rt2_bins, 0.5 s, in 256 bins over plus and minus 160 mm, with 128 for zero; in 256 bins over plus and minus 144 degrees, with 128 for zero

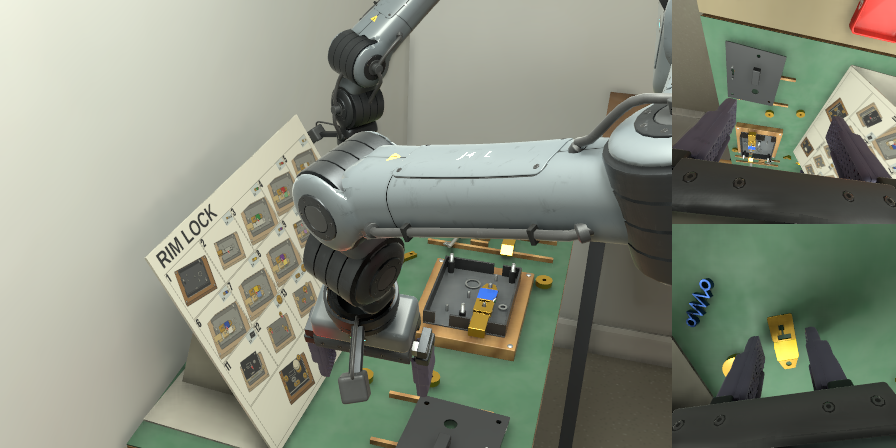R 517 -205 32, -1 0 -100, -13 -99 0, 44. L 321 378 207, 1 -38 -93, 100 1 1, 94. Base. Camera 124 1078 826, 27 -81 -52, -95 -31 -2

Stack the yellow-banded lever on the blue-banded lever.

0 128 128 113 128 128 128 144 128 128 128 128 128 128 0 128 128 128
